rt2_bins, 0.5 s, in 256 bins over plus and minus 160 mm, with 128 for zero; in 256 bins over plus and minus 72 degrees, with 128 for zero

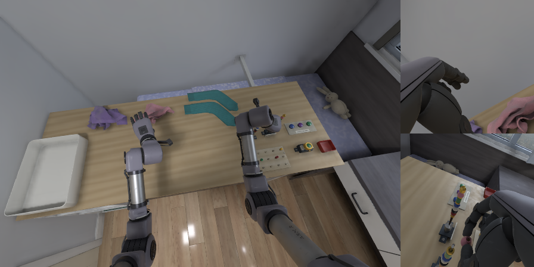R 546 -372 1011, 26 1 -97, -5 -100 -2, 4, tips 14 32 108, 22 57 110, 5 45 63, -12 43 56, -28 40 51. L 607 209 1018, 52 24 -82, -79 -21 -57, 96, tips 15 12 123, 26 -105 124, 5 -106 125, -16 -106 122, -40 -102 103. Base. Camera 221 -7 1673, 43 -5 -90, -12 -99 0

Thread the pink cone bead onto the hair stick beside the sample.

0 132 130 127 128 128 128 254 128 125 130 129 130 129 128 127 130 128 128 129 128 127 130 128 128 128 128 128 128 0 128 128 128 128 128 128 128 128 128 128 128 128 128 128 128 128 128 128
